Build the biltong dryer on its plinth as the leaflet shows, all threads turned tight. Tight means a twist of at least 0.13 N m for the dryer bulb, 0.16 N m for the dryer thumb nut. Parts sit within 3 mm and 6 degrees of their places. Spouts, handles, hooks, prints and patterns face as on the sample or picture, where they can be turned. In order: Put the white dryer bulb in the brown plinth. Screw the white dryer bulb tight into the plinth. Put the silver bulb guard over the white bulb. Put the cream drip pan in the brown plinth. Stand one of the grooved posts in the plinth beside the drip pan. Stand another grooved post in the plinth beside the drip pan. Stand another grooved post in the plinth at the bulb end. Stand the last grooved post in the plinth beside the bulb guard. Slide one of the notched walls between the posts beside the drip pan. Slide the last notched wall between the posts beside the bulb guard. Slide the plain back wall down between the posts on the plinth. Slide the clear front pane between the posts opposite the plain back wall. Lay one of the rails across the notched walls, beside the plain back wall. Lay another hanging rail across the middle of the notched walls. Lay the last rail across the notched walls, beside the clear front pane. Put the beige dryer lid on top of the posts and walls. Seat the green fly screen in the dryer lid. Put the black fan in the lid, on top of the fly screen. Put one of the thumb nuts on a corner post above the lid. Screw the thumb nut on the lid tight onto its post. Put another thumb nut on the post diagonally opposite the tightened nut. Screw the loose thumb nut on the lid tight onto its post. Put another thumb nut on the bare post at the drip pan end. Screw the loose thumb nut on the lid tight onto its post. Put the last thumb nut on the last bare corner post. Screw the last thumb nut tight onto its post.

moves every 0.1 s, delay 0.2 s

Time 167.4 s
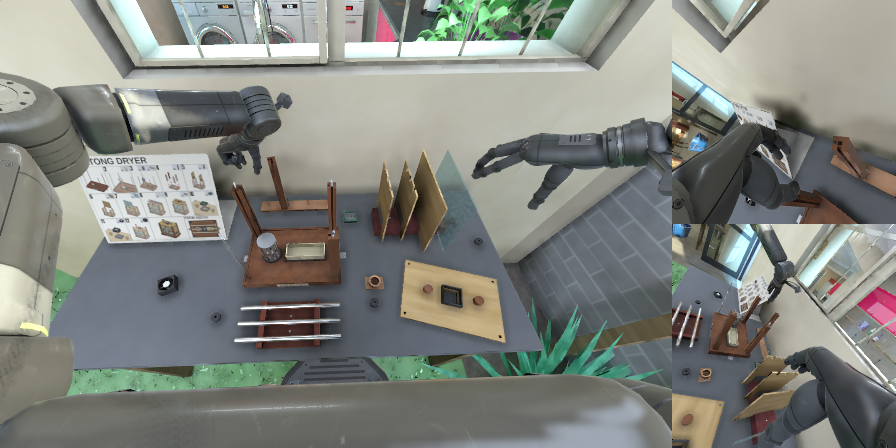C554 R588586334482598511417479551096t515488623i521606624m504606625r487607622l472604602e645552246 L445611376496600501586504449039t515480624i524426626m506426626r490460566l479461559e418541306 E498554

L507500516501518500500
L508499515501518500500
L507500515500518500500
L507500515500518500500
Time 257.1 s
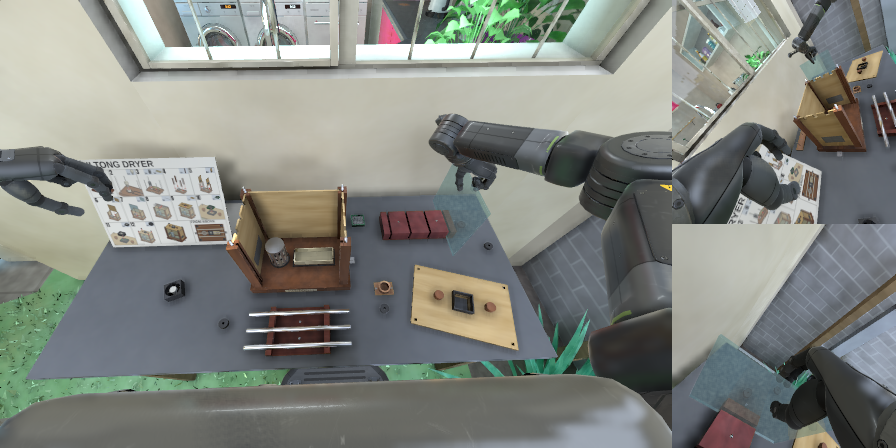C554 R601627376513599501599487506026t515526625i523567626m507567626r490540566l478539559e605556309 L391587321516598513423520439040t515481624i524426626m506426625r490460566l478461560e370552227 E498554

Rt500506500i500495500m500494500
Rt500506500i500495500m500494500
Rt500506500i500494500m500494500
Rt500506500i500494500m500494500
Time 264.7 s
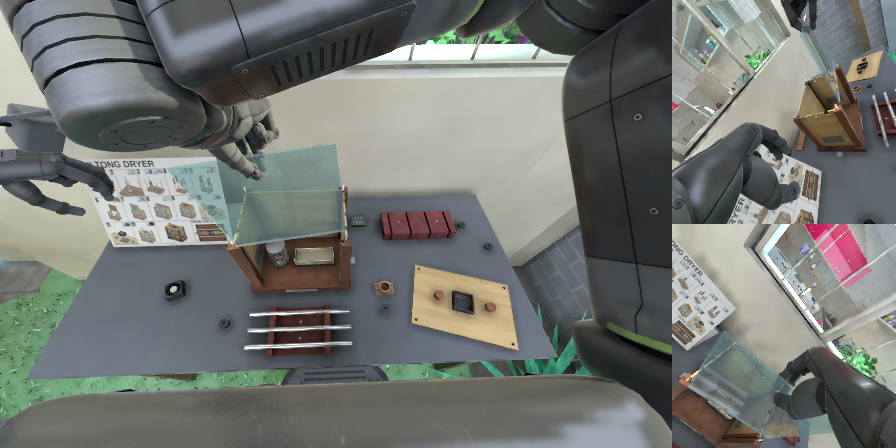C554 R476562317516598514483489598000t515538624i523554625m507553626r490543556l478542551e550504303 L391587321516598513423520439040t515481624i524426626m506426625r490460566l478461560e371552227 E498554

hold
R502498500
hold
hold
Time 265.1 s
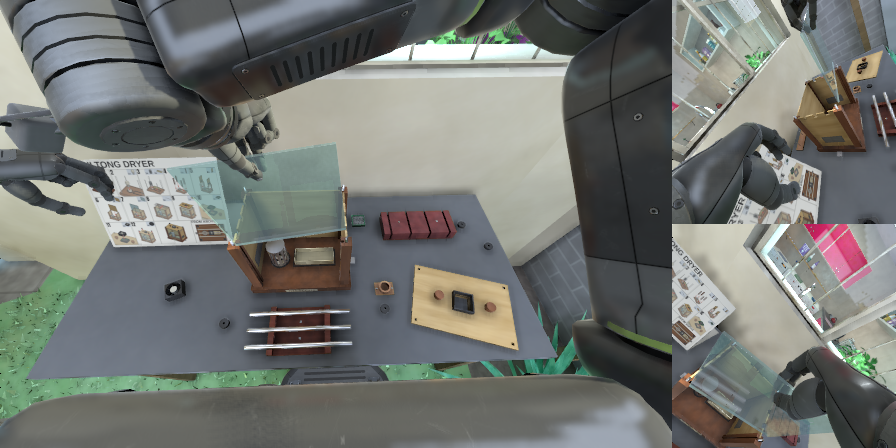C554 R476562317516598514483489598000t515538624i523554625m507553626r490543556l478542551e550504304 L391587321516598513423520439040t515481624i524426626m506426625r490460566l478461560e371552227 E498554

hold
R501498499500501499500
R501499499500502499500
R502500500500503500500
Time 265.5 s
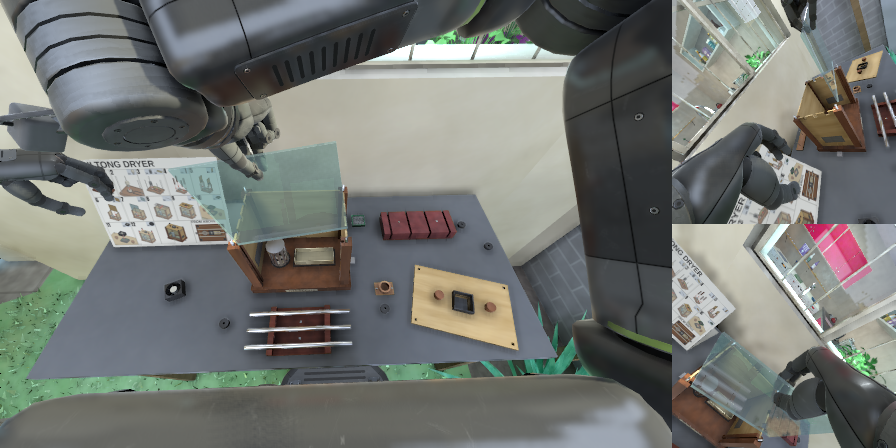C554 R477562317516598514483489598000t515538624i523554625m507553626r490543556l478542551e550504304 L391587321516598513423520439040t515481624i524426626m506426625r490460566l478461560e371552227 E498554

R502501500500503500500
R502502500500503499500
R502502500
R501502499501501500500
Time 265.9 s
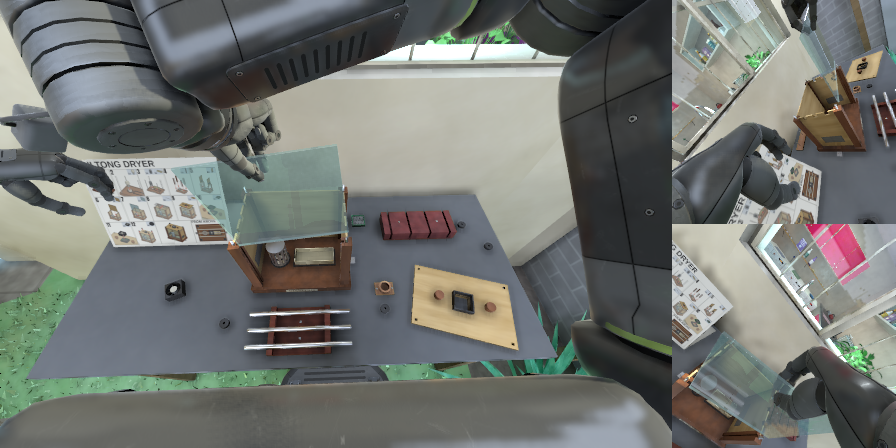C554 R477563317518598513486489598000t515538624i523554625m507553626r490543556l478542551e549504303 L391587321516598513423520439040t515481624i524426626m506426625r490460566l478461560e371552227 E498554

R499502499
R498500499
R497498500
R497498501
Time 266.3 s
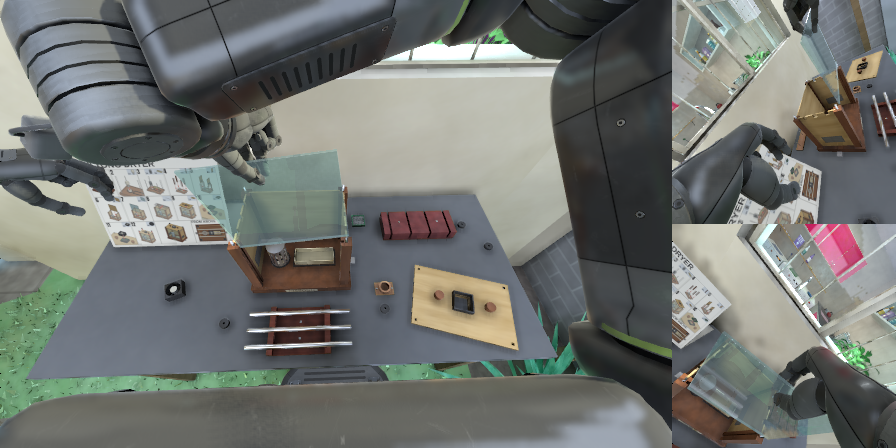C554 R477564317518597514488488599000t515538624i523554625m507553626r490543556l478542551e547505303 L391587321516598513423520439040t515481624i524426626m506426625r490460566l478461560e371552227 E498554

R498498502500501500500
R500498503
R500498504500501500500
R500498504500502500500
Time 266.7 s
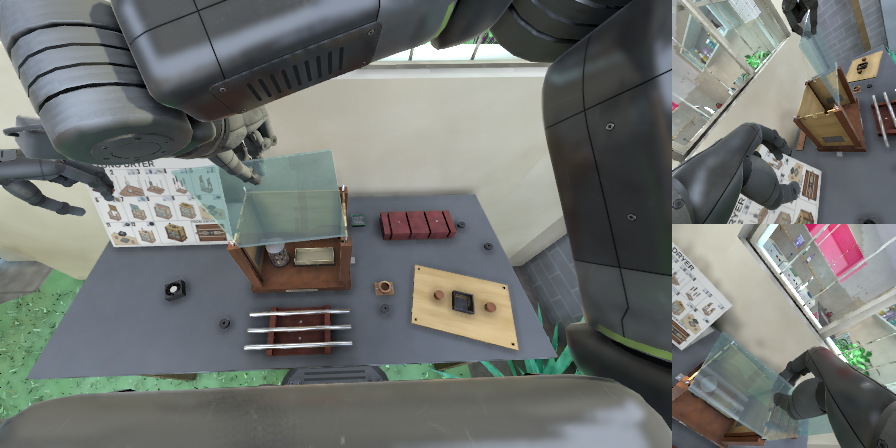C554 R475565318518597514489488599000t515538624i523554625m507553626r490543556l478542551e546505303 L391587321516598513423520439040t515481624i524426626m506426625r490460566l478461560e371552227 E498554

R501498503
R502498500500500501500
R502499497500499502500
R504500495500499504500
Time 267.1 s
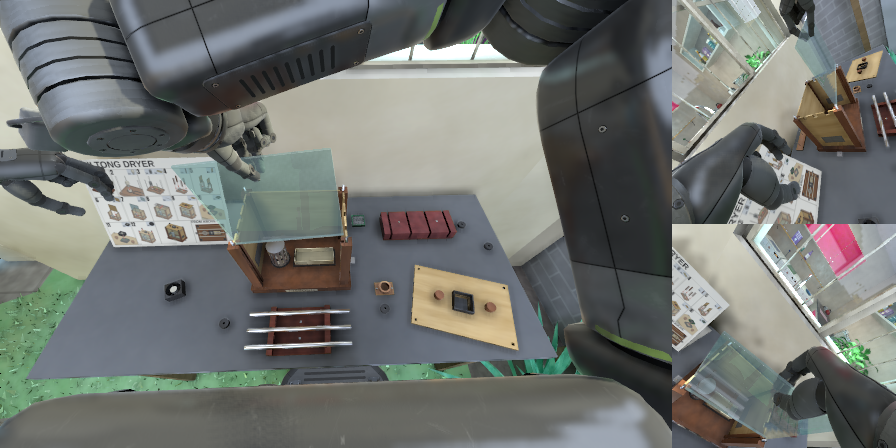C554 R474565320519597513491488599000t515538624i523553625m507553626r490543556l478542551e545505303 L391587321516598513423520439040t515481624i524426626m506426625r490460566l478461560e371552227 E498554

R506501496500499505500
R507501498500499505500
R506501499500500504500
R505501500499500503500e505499500
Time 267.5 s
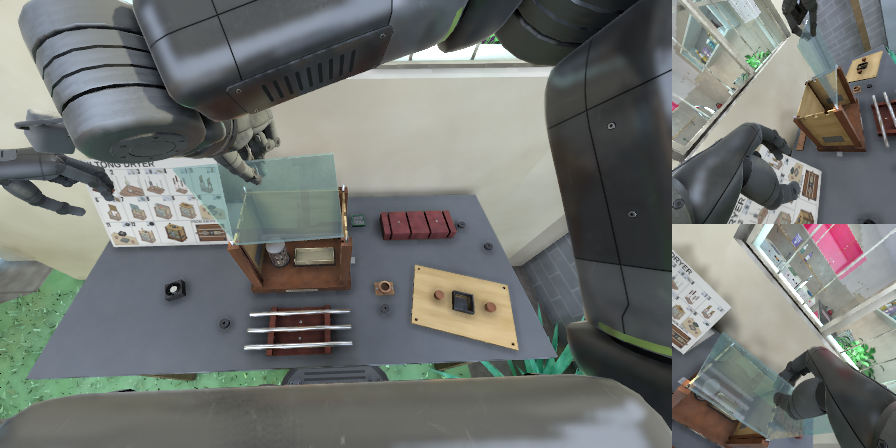C554 R476565319514598513490488599000t515538624i523554625m507553626r490543556l478542551e548506305 L391587321516598513423520439040t515481624i524426626m506426625r490460566l478461560e371552227 E498554

R504500500499500502500
R503499499500500501500
hold
hold
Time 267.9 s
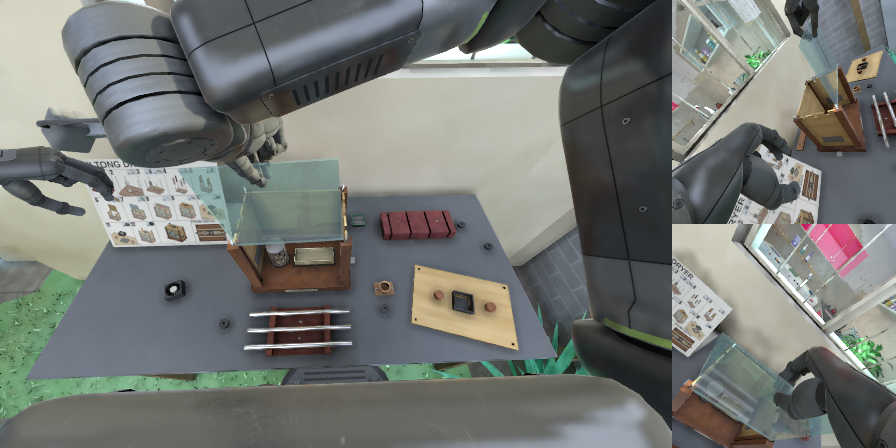C554 R477567319509599512491489599000t515538624i523554625m507553626r490543556l478542551e552506305 L391587321516598513423520439040t515481624i524426626m506426625r490460566l478461560e371552227 E498554

hold
R501499500500500501500
R501501499500500502500
R502501499
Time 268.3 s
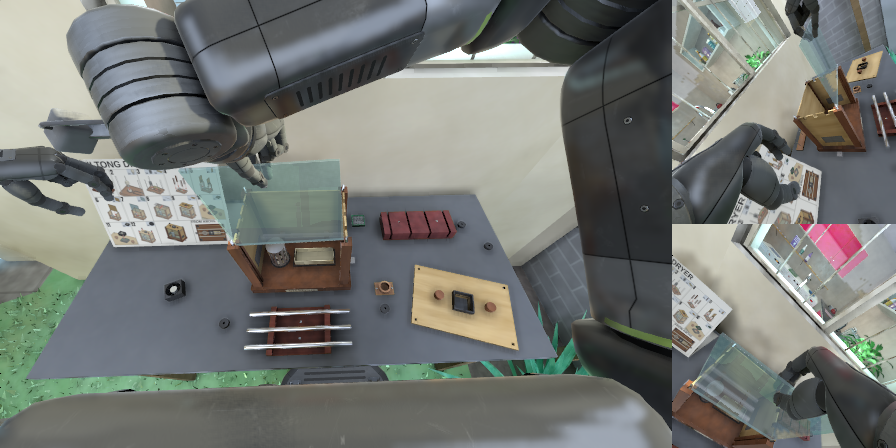C554 R477567319508599513491488599000t515538624i523554625m507553626r490543556l478542551e552506306 L391587321516598513423520439040t515481624i524426626m506426625r490460566l478461560e371552227 E498554

R503500500500500501500
R503500500500500502500
R502501499
R502501499500500501500
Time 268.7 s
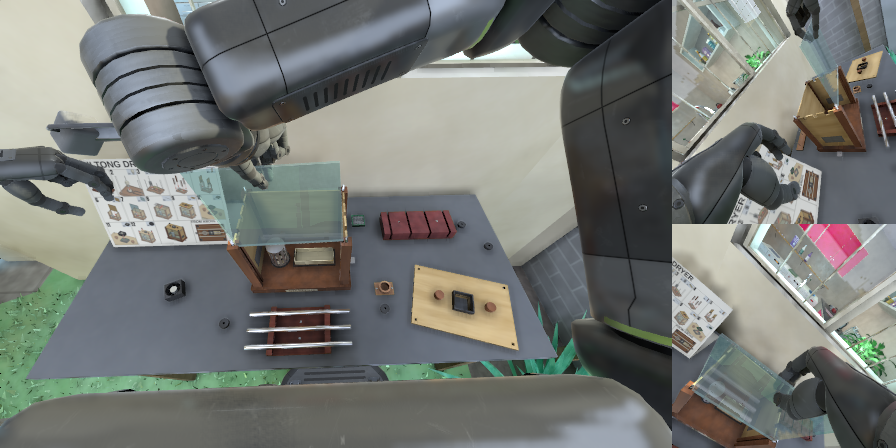C554 R477568319506599512491488599000t515538624i523554625m507553626r490543556l478542551e553507306 L391587321516598513423520439040t515481624i524426626m506426625r490460566l478461560e371552227 E498554

R503501499500500501500
R504501500500500502500
R504502500
hold
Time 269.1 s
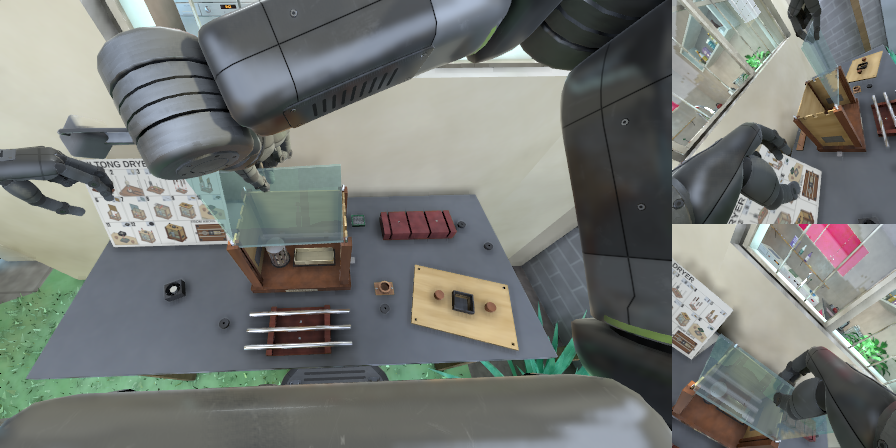C554 R478569318504599512491488599000t515538624i523554625m507553626r490543556l478542551e554507307 L391587321516598513423520439040t515481624i524426626m506426625r490460566l478461560e371552227 E498554

hold
hold
hold
R502502499500500501500t499516494i499494497m498491495
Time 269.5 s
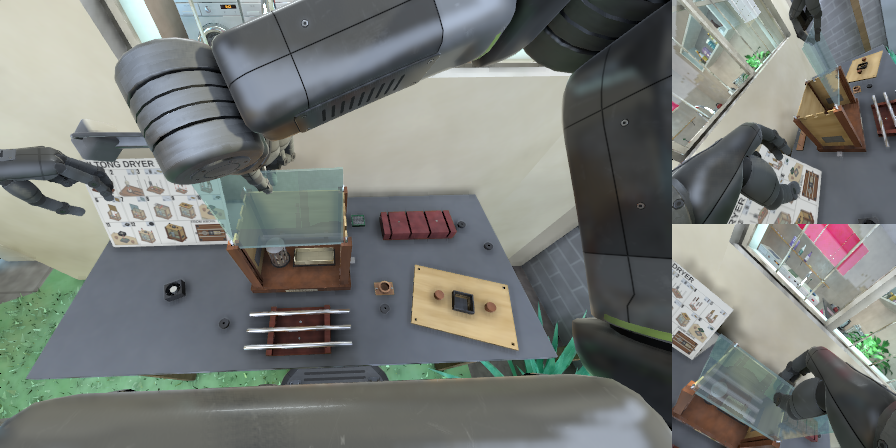C554 R478570319503599512491488599000t515538624i523554625m507553626r490543556l478542551e555508307 L391587321516598513423520439040t515481624i524426626m506426625r490460566l478461560e371552227 E498554

R504506499500500502500
R505509500500500502500
R504512500
R504515501499500501500
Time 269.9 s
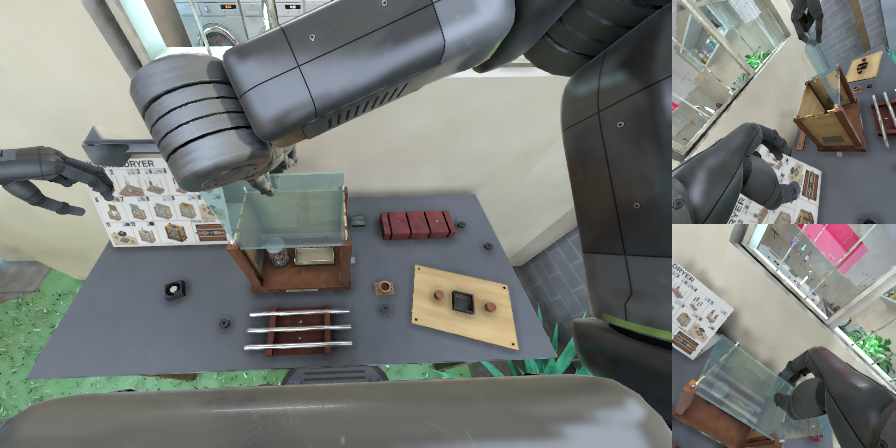C554 R479573319501599512491488599000t514539624i523554625m506553626r490543556l478542551e556509308 L391587321516598513423520439040t515481624i524426626m506426625r490460566l478461560e371552227 E498554

R503517500
R502521500
R502527499e491511505
R501529499e491517507
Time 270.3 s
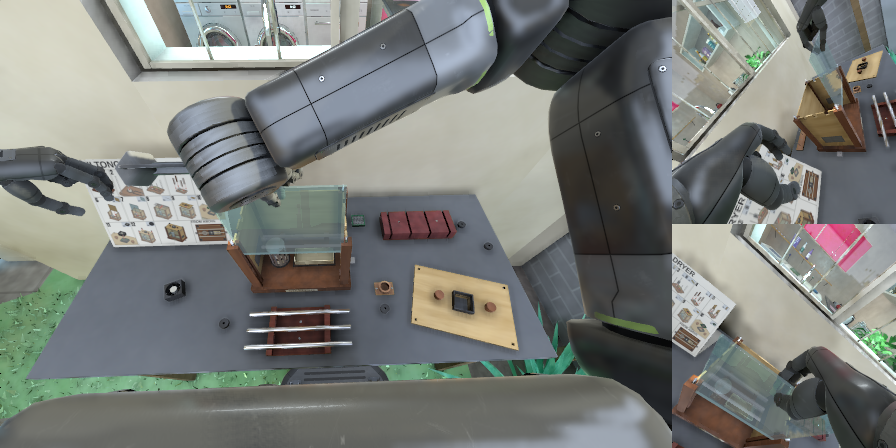C554 R480580319500599511492489599000t514539624i523554625m506553626r490543556l478542551e556513310 L391587321516598513423520439040t515481624i524426626m506426625r490460566l478461560e371552227 E498554

R501529499e492531512
R502529500e496541515
R501529500e497546514
R501530500e497547511
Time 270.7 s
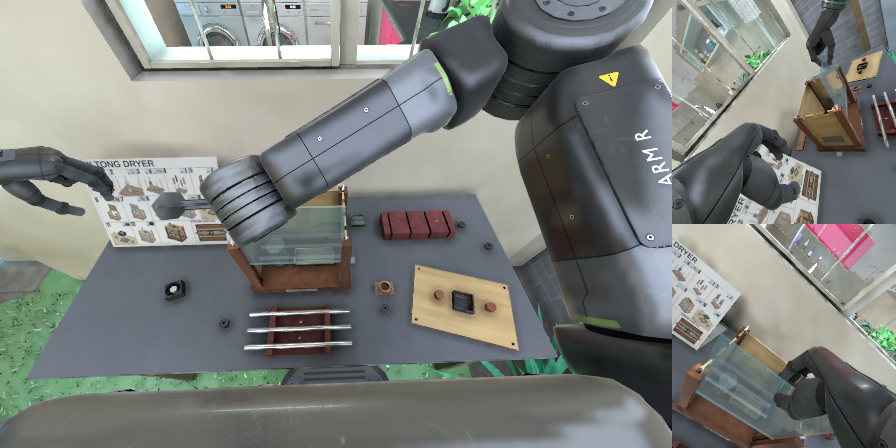C554 R480594319500599511491489599000t514539624i523554625m506553626r490543556l478542551e553522314 L391587321516598513423520439040t515481624i524426626m506426625r490460566l478461560e371552227 E498554

R501529499e499544508
R501528499e498538505
R501529499e498537502
R501527499e499530501
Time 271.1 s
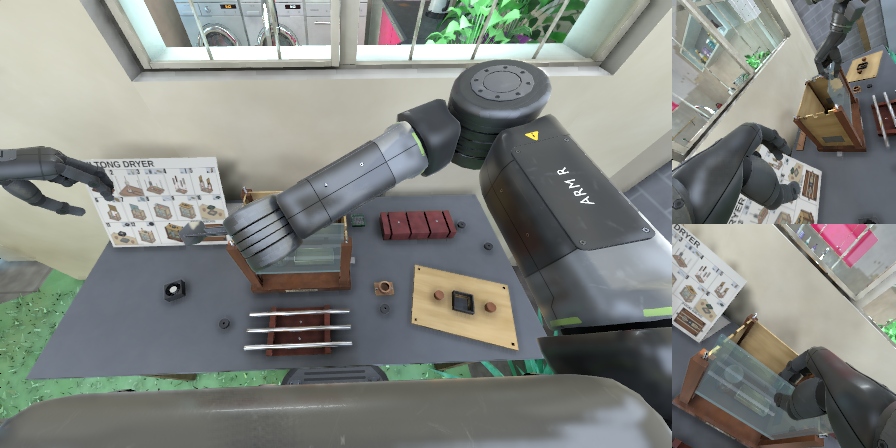C554 R480608319500599511491489599000t514539624i523554625m506553626r490543556l478542551e553542319 L391587321516598513423520439040t515481624i524426626m506426625r490460566l478461560e371552227 E498554

R502523499e498526499
R501516499
R501511499
R501507499e499510499
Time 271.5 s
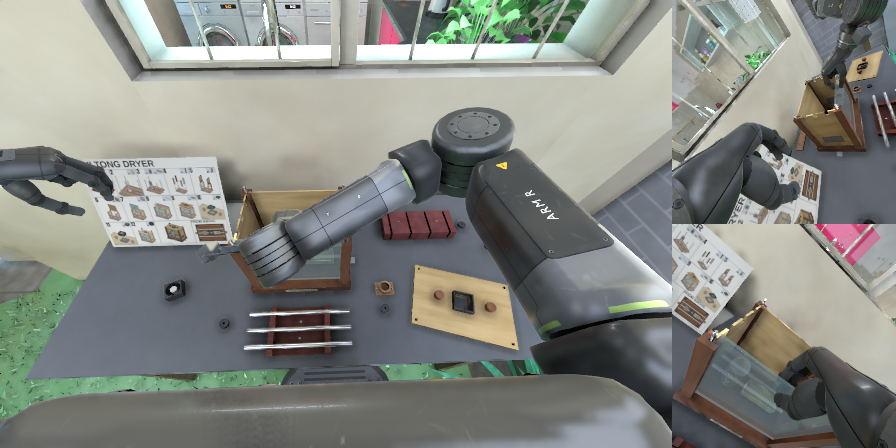C554 R480620319501599511492489599000t514539624i523554625m506553626r490543556l478542551e553556320 L391587321516598513423520439040t515481624i524426626m506426625r490460566l478461560e371552227 E498554

R501505499e500512499
R501502500
hold
hold
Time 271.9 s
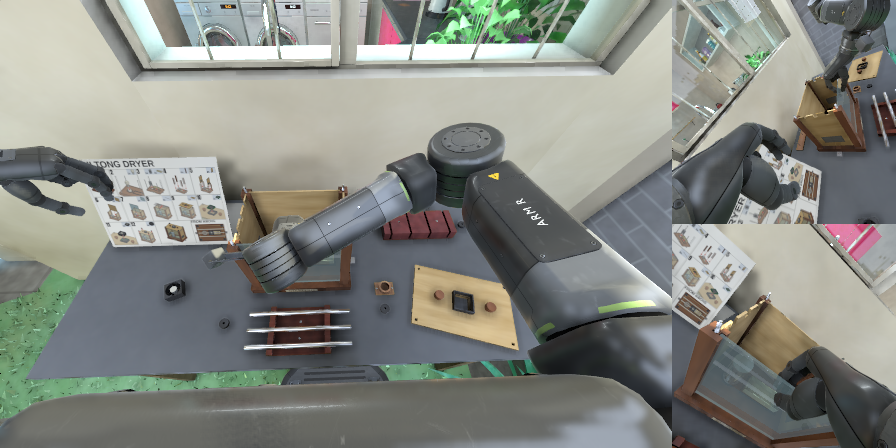C554 R480623319500599511491489599000t514539624i523554625m506553626r490543556l478542551e553561319 L391587321516598513423520439040t515481624i524426626m506426625r490460566l478461560e371552227 E498554

hold
R501500500t500508497i500497499m500496498
Rt500499500i500499500m500499500
Ri500501500m500501500
Rt500499500i500502500m500502500
Rt500499500i500503500m500503500
Rt500498500i500503500m500503500
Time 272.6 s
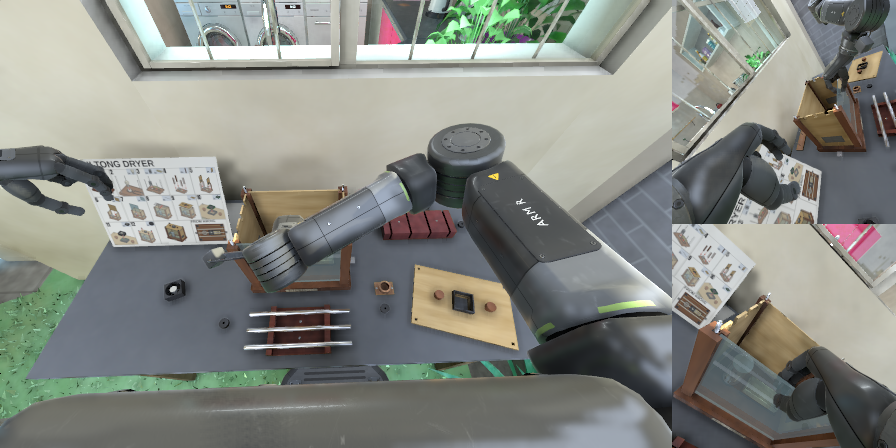C554 R480623319500599511492489599002t514536625i524554625m506554626r490543556l478542551e553561319 L391586321516598513423520439040t515481624i524426626m506426625r490460566l478461560e371552227 E498554

R501499499t500492500i500509500m500510500r500498504l500498502
Rt500490500i500510501m500511500r500499503l500499503
Rt501492500r500498507l501498506
Rr500500504l500500504
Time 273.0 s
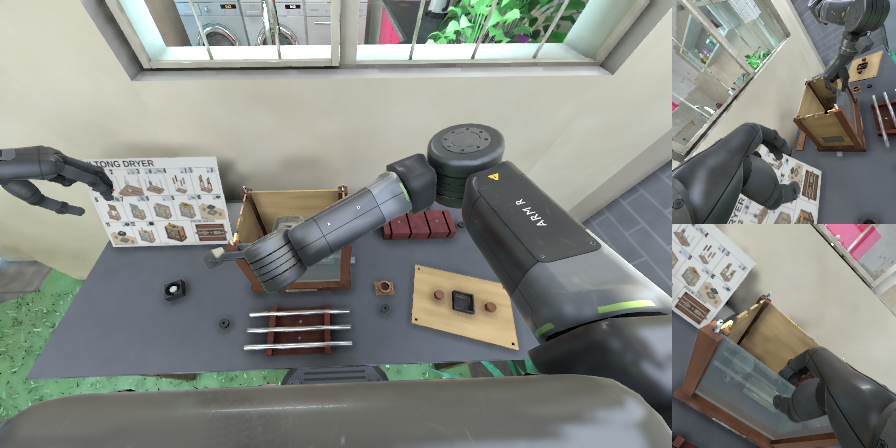C554 R480624319500599511491489599009t514534625i524559625m506558626r490543556l478541551e553561319 L391587321516598513423520439040t515481624i524426626m506426625r490460566l478461560e371552227 E498554

Rr500500504l500500502
Rr500500502l500500502
Rr500500502
hold
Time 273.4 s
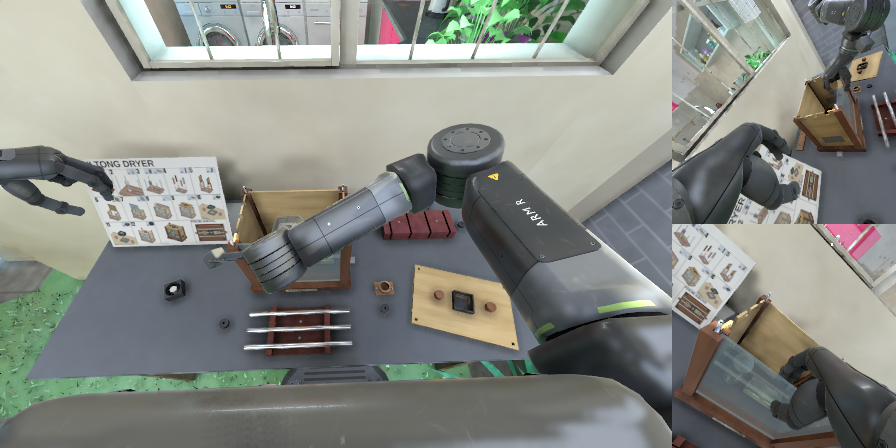C554 R480623319500599511491489599025t515526624i524567626m506567626r490542563l478540557e553561319 L391586321516598513423520439040t515481624i524426626m506426625r490460566l478461560e371552227 E498554

Rr500499501l501500501
Rr500499501
hold
Rr500500501l500499501
Rr500500501
R502495500
R502488500
R501478498t500502499i500498499m500498499
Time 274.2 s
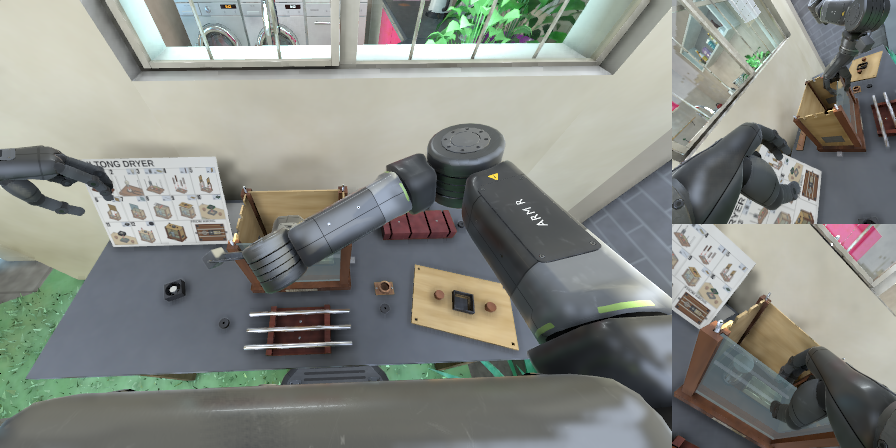C554 R480623319500599511491489599026t515526624i524567626m506567626r490540566l479539560e553561319 L391586321516598513423520439040t515481624i524426626m506426625r490460566l478461560e371552227 E498554

R501468495499501500500t500508498i500495498m500495498r500500499l500500499
R502468485495501500500t500502500i500498500m500498500r500499500l501500500e499486501
R503476471490501500500t500506499i500497500m500497499r500500499l500500499e495486500
R503486463487501500500t501510497i499495499m500495498r500500497l501500497e491491499
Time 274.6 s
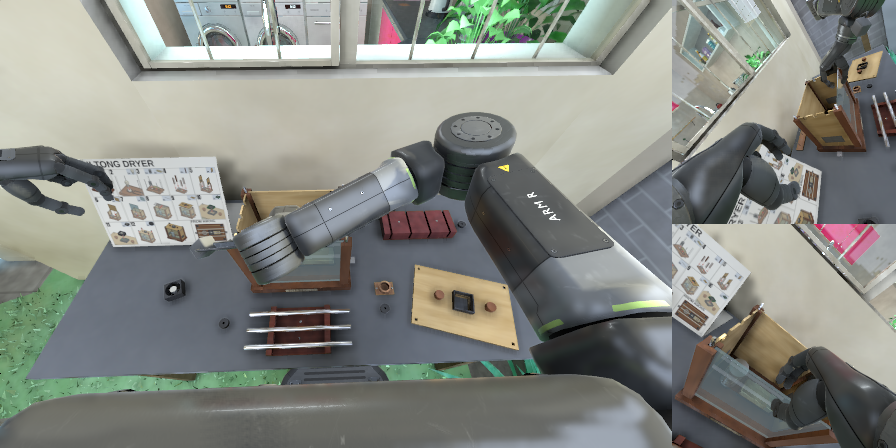C554 R480613317500600509492491599018t515530623i524563625m506564625r490540566l478539559e554557320 L391587321516598513423520439040t515481624i524426626m506426625r490460566l478461560e371552227 E498554

R503497460486501500500t500499501i500501500m500501500r500500501l500500501
R503513467489501500500r500500501l500500501
R502531479493500500500
R501544491496500500500e499534496
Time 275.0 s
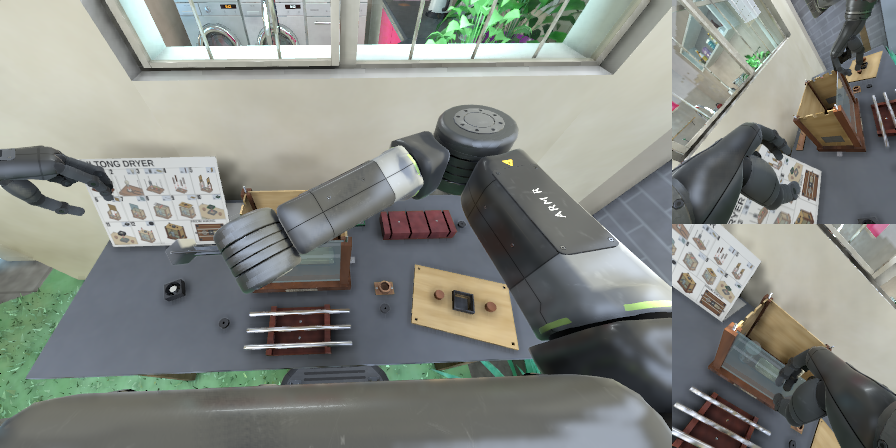C554 R481609301501600491494509599012t515534623i523562625m506562624r490540565l479539559e552555320 L391586321516598513423520439040t515481624i524426626m506426625r490460566l478461560e371552227 E498554

R501550497e503550491
R501552499t500499500e505552488
R501553499
R501552500
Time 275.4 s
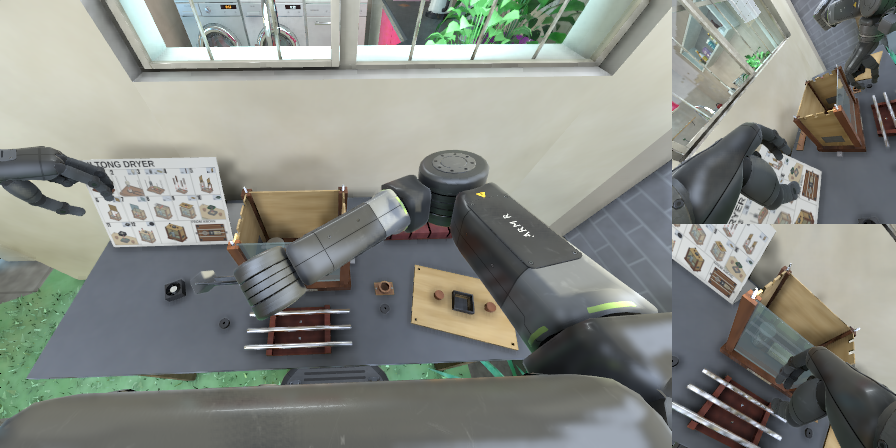C554 R482629297501599486494514599019t515530625i524564625m506565625r490540566l479539559e552571318 L391587321516598513423520439040t515481624i524426626m506426625r490460566l478461560e371552227 E498554

R501552500e503531488
R501548500e502529487
R501540500e500520490
R501530500e498513493
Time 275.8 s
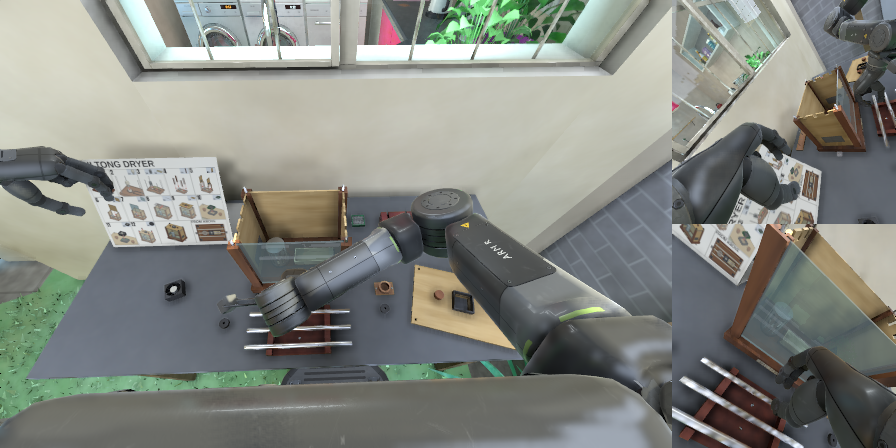C554 R482652297501599486494514599020t515529625i524564625m506565625r490540566l479539559e554586312 L391587321516598513423520439040t515481624i524426626m506426625r490460566l478461560e371552227 E498554

R501520500e498509495
R501511500
hold
hold
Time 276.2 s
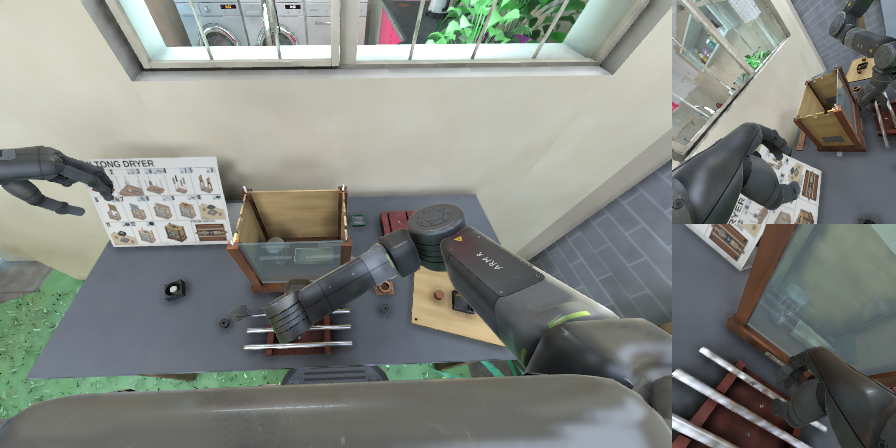C554 R482664297501599486494514599020t515529625i524564625m506565625r490540566l479539559e554593309 L391587321516598513423520439040t515481624i524426626m506426625r490460566l478461560e371552227 E498554

hold
R501499500
R501500500
R501504500
R501508500
R502512500
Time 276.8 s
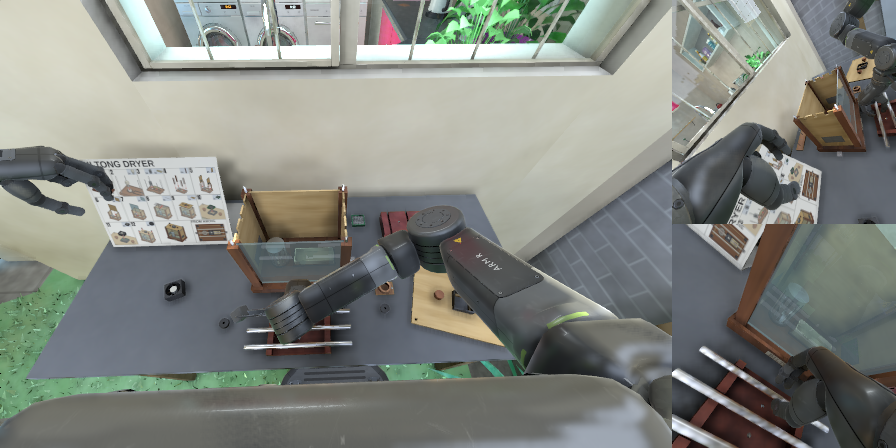C554 R482665297501599486494514599020t515529625i524564625m506565625r490540566l479539559e554594309 L391587321516598513423520439040t515481624i524426626m506426625r490460566l478461560e371552227 E498554

R502515500e501512492
R501513500e502514491
R501508500e502511493
R501504500e501506496
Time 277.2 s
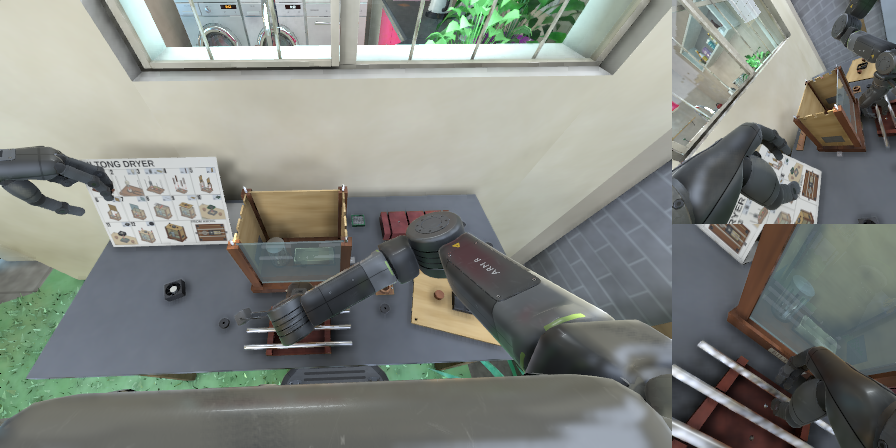C554 R482671297501599486494514599020t515529625i524564625m506565625r490540566l479539559e554597307 L391587321516598513423520439040t515481624i524426626m506426625r490460566l478461560e371552227 E498554

hold
hold
Rt500503500i500498500m500498500
Rt500506500i500496500m500496500
Ri500496500m500496500
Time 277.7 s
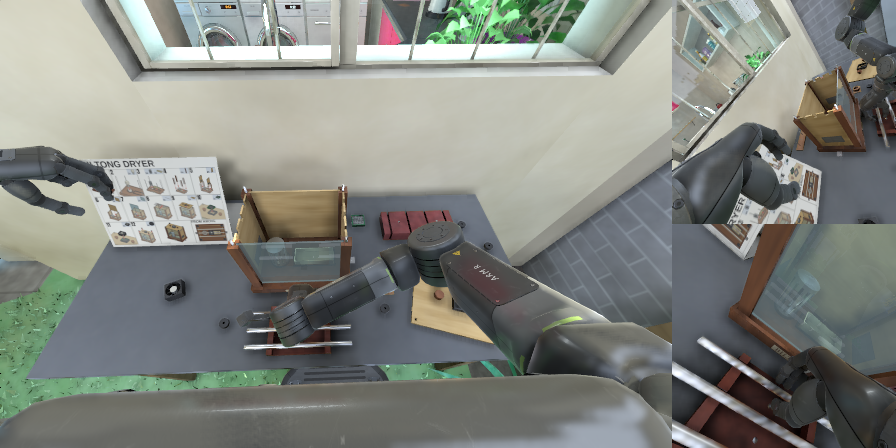C554 R482673297501599486494514599020t515529625i524564625m506565625r490540566l479539559e555600305 L391587321516598513423520439040t515481624i524426626m506426625r490460566l478461560e371552227 E498554

Rt500505500i500495500m500496500
Rt500505500i500495500m500496500
Rt500505500i500495500m500496500
Rt500500499i500501500m500495500
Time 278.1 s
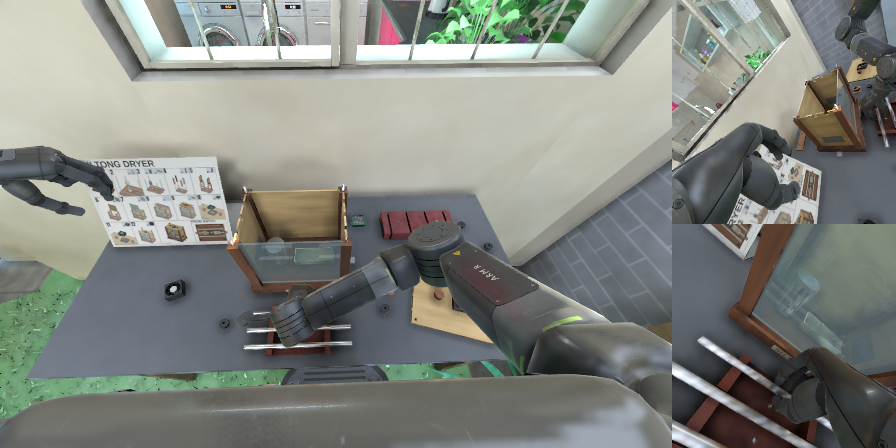C554 R482673297501599486494514599010t515535625i524560625m506561625r490540566l479539559e555600305 L391587321516598513423520439040t515481624i524426626m506426625r490460566l478461560e371552227 E498554

Rt500505498i499498499m500499499
Rt501509497i499496498m500498498r500500497l501501498
hold
Rr500500497l501500497
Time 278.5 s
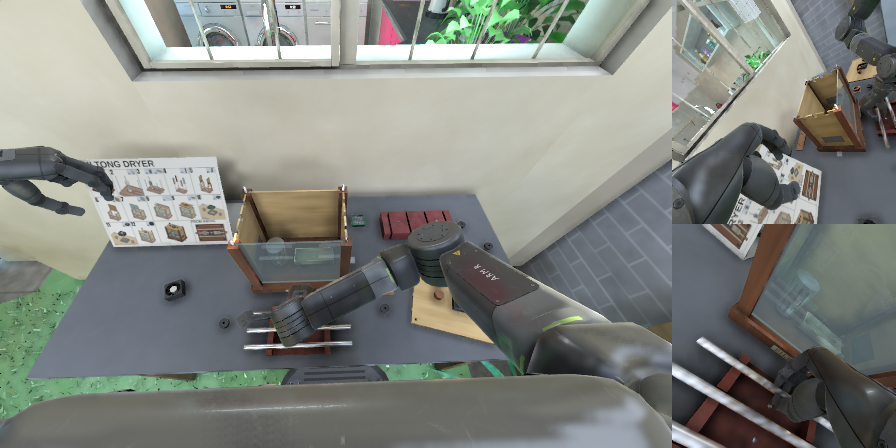C554 R482673297501599486494514599008t515535625i524559626m506558626r490540566l479539559e555600305 L391587321516598513423520439040t515481624i524426626m506426625r490460566l478461560e371552227 E498554

Rr500500497l500500498
Rr500500497l500500498
Rm500497499r500500497l500500498
hold
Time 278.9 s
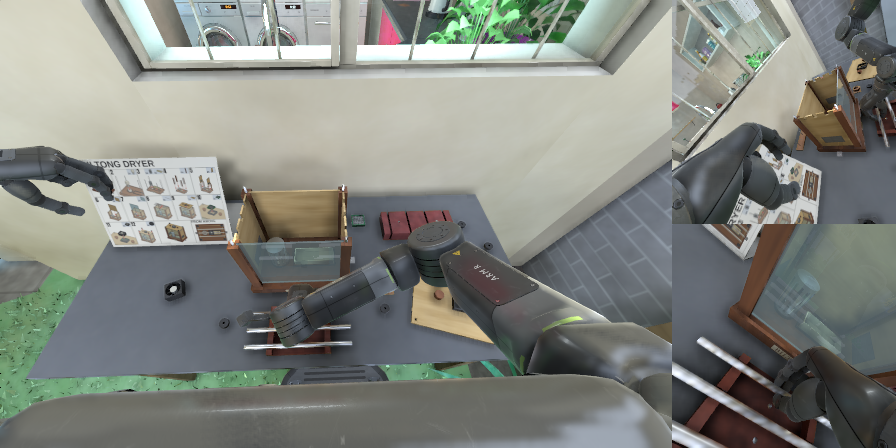C554 R482673297501599486494514599007t515536624i524559625m506559625r490540562l479539556e555600305 L391587321516598513423520439040t515481624i524426626m506426625r490460566l478461560e371552227 E498554

Rr500501498l500501498
hold
hold
R500499500r499501499l500501499
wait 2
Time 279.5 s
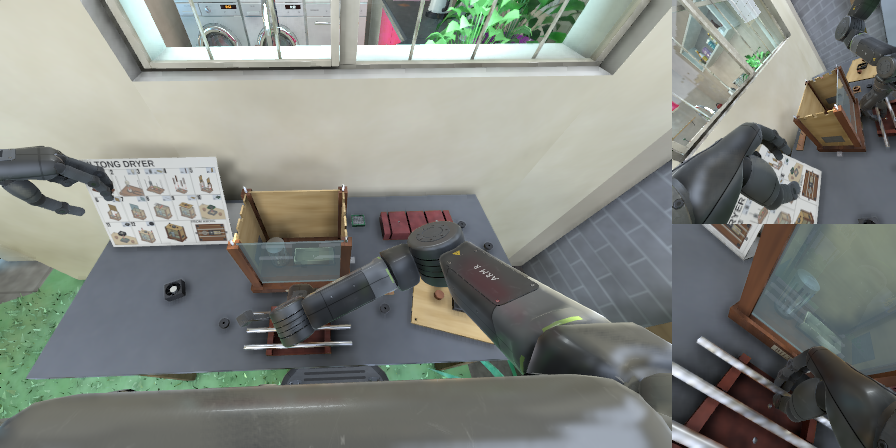C554 R482673297501599486494514599007t515536624i524559625m507559625r490541559l479540553e555600305 L391587321516598513423520439040t515481624i524426626m506426625r490460566l478461560e371552227 E498554

hold
R501498500
R501495500
R501489500
R501483500
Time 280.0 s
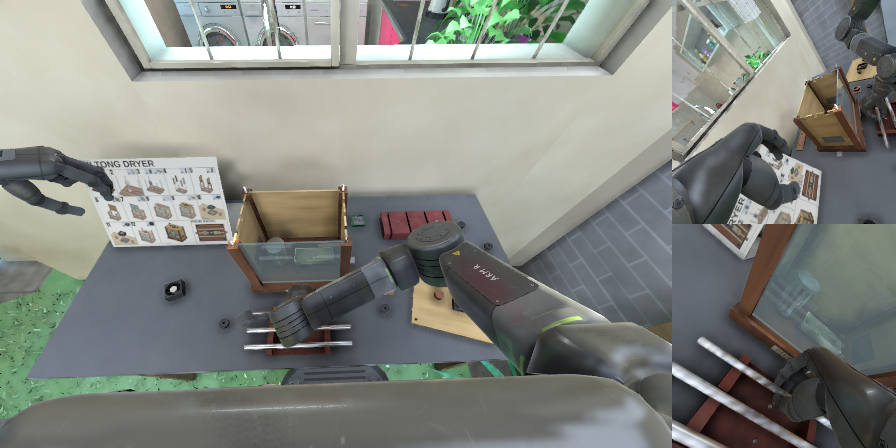C554 R482672297501599486494514599007t515536624i524559625m507559625r490542558l478541553e555600305 L391587321516598513423520439040t515481624i524426626m506426625r490460566l478461560e371552227 E498554

R501475500
R501467500501500500500e498486509
R500459500502500500500e496483510
R500454499503500500500e495482510
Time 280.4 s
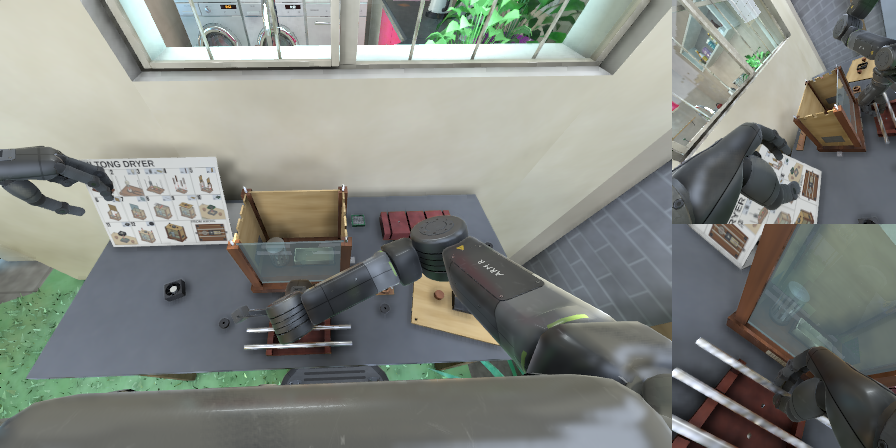C554 R482664297501599486494514599007t515536624i524559625m507559625r490542558l478541553e556598306 L391587321516598513423520439040t515481624i524426626m506426625r490460566l478461560e371552227 E498554

R501452499503500500500e495481510
R501450499503500500500e493481509
R501448499503500500500e493485507
R501448500503500500500e492486506
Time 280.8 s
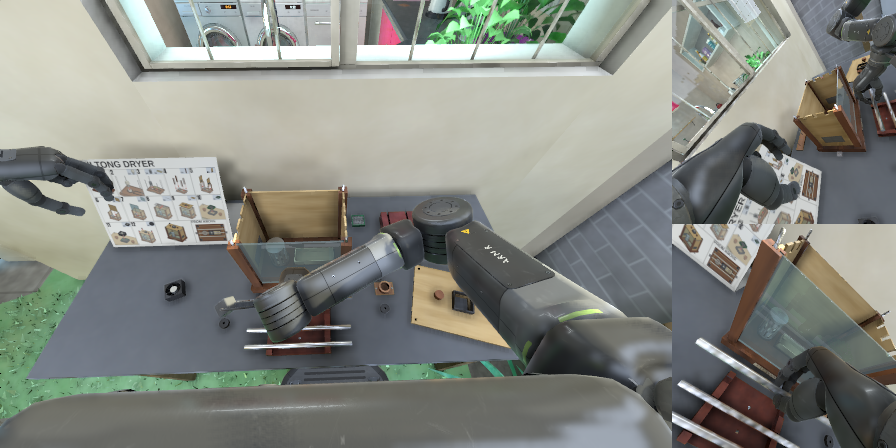C554 R482644297500600491494509599007t515536624i524559625m507559625r490542558l478541553e555590311 L391587321516598513423520439040t515481624i524426626m506426625r490460566l478461560e371552227 E498554

R501450504504500500500e491481507
R501450508504500500500e491466511
R500454518504500500500e496449515
R500460528504500500500e504439515
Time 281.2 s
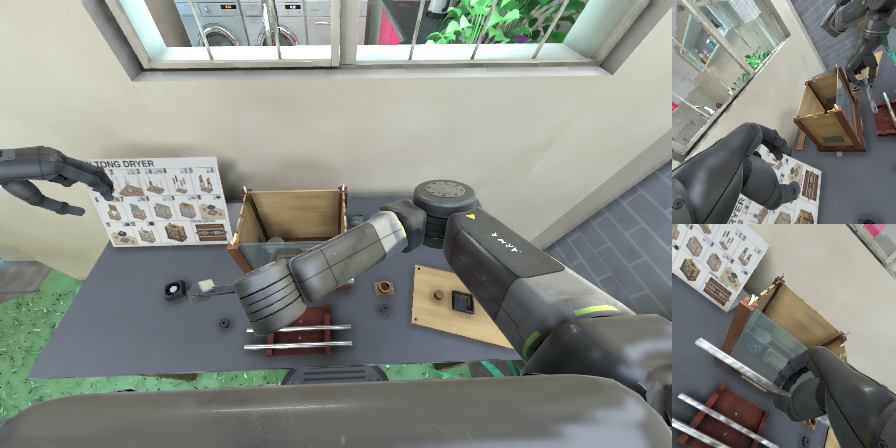C554 R482621298500600496494503600007t515536624i524559625m507559625r490542558l478541553e552582314 L391587321516598513423520439040t515481624i524426626m506426625r490460566l478461560e371552227 E498554

R500469538504500500500e508437510
R500478544504500500500t501507498m499496498r500501499e511449505
R500487547504500500500e513474502
R499493549503500501500e513491501
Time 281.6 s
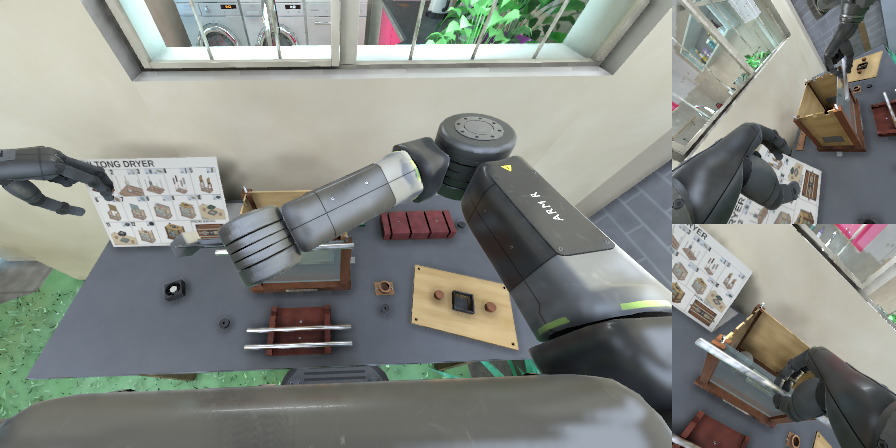C554 R481606312500600503494497600007t515536624i524559625m507559625r490542558l478541553e553557320 L391587321516598513423520439040t515481624i524426626m506426625r490460566l478461560e371552227 E498554

R499495550503500501500e509495500
R499496547504500500500e505499500
R500499543504500500500e502507500
R500505538503500501500e502509500
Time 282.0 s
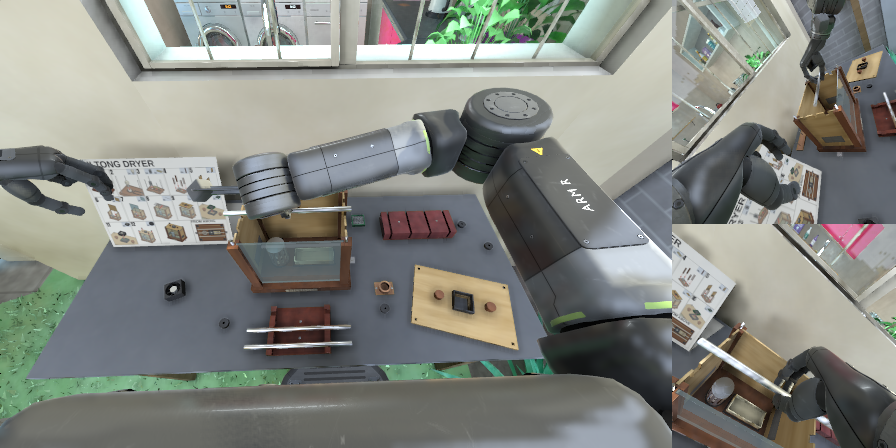C554 R479603334499600507494493600007t515536624i524559625m506559625r490542557l478541552e559550321 L391587321516598513423520439040t515481624i524426626m506426625r490460566l478461560e371552227 E498554

R500511526503500501500e499509500
R501519514503500500500
R500518505
R500512501502500501500
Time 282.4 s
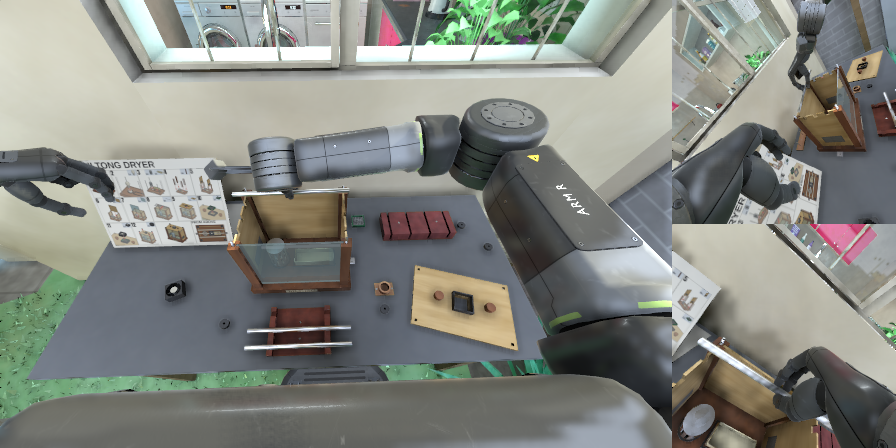C554 R479607348499599511494489599007t515536624i524559625m506559625r490542557l478541552e560552320 L391587321516598513423520439040t515481624i524426626m506426625r490460566l478461560e371551227 E498554

R501508499
R502504499
R501501499
R501500499
